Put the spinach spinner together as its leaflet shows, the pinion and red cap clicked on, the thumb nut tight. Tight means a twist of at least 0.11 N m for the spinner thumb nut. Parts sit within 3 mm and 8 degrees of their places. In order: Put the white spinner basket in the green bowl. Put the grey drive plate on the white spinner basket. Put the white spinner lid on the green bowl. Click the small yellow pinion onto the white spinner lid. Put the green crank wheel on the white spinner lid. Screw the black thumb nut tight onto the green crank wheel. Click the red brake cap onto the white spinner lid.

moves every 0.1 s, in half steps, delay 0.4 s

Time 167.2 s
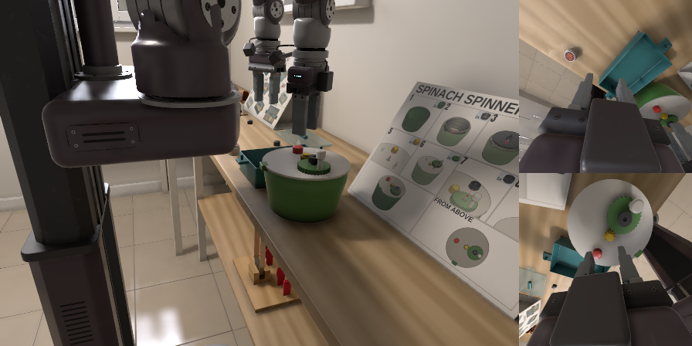C523 R524549418500600501446501416045e502434390 L504548484500600499574500433045e478428466

R536502400
R536504400497498499500
R534502405
R530504416
R526504431
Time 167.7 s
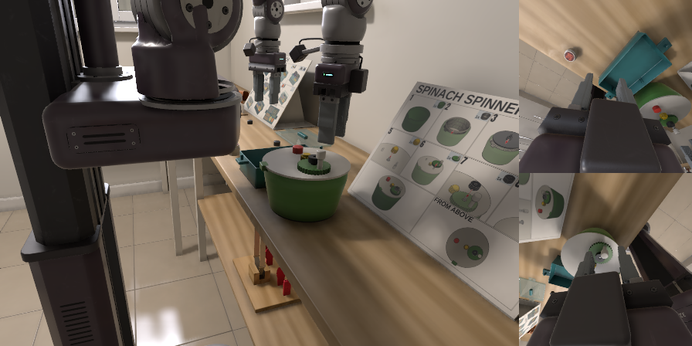C523 R533547392500600501446501416045e504429374 L504548484500600499574500433045e478429466

R519502450
R511500466
R504500480
hold
hold
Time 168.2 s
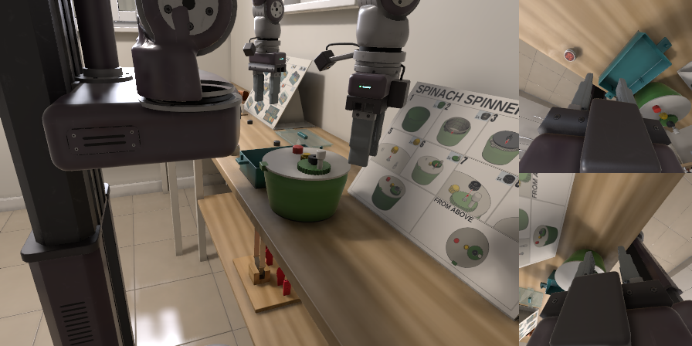C523 R541548371499600502447501415045e508429364 L504548484500600500574500433045e477429466

hold
hold
hold
hold
R498500501
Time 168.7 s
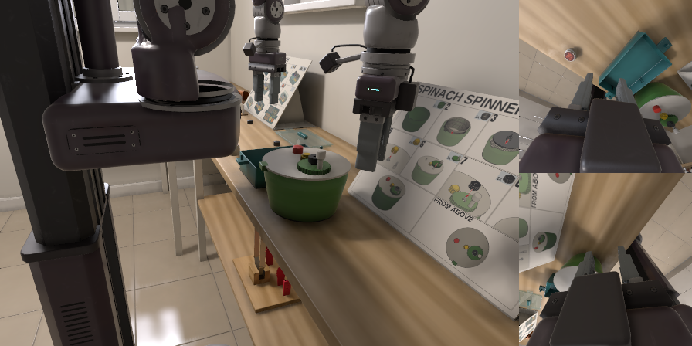C523 R542548368500600500447500415045e509430362 L504548484500600500574500433045e477429466

hold
hold
hold
hold
hold
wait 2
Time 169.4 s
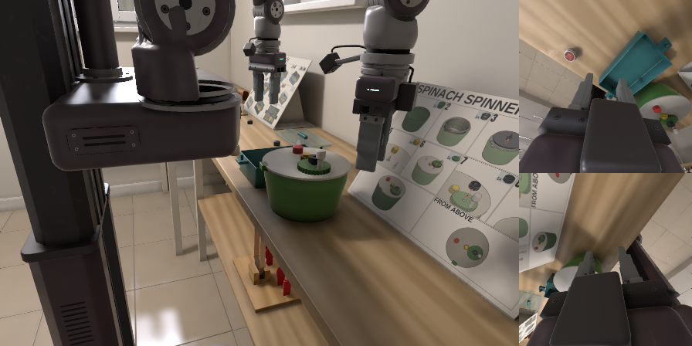C523 R542548368500600500447500415045e509430362 L504548484500600500574500433045e477429466

hold
hold
hold
hold
hold
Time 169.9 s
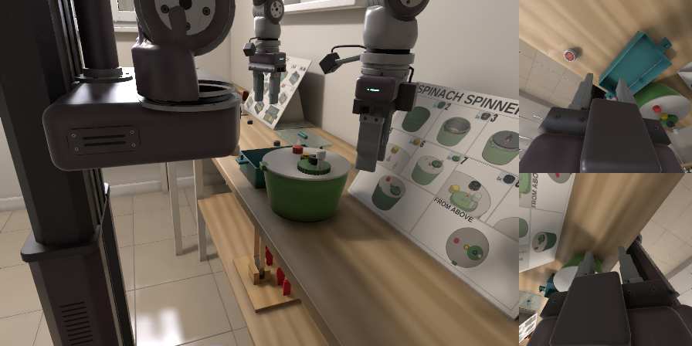C523 R542548368500600500447500415045e509430362 L504548484500600500574500433045e477429466

done
